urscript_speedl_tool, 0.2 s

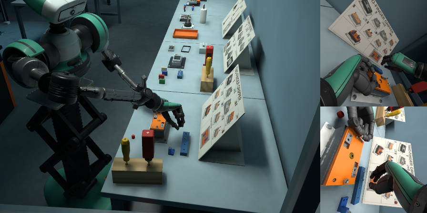R 83 794 1041, 48 79 -37, 61 0 80, 8, tips 14 36 124, 21 61 125, 4 57 125, -10 41 61, -21 38 55. L 9 803 1153, 4 8 -100, -100 -7 -4, 0, tips 18 -36 106, 19 -55 108, 6 -43 68, -9 -40 61, -20 -38 55. Base. Camera 883, 0 55 83, 100 0 0

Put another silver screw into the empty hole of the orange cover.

speedl(in_tool([0.000, 0.000, 0.000, 0.00, 0.00, 0.00]), a=5) # right
rq_move(235) # right
set_thumb([0.000, 0.000, 0.000]) # right
set_index([0.000, 0.000, 0.000]) # right
set_middle([0.000, 0.000, 0.000]) # right
set_ring([0.000, 0.000, 0.000]) # right
set_little([0.000, 0.000, 0.000]) # right
speedl(in_tool([-0.010, 0.002, 0.001, 0.00, 0.00, 0.00]), a=5) # left
rq_move(255) # left
set_thumb([0.000, 0.000, 0.000]) # left
set_index([0.000, 0.000, 0.000]) # left
set_middle([0.000, 0.000, 0.000]) # left
set_ring([0.000, 0.000, 0.000]) # left
set_little([0.000, 0.000, 0.000]) # left
set_base([0.000, 0.000, 0.00])
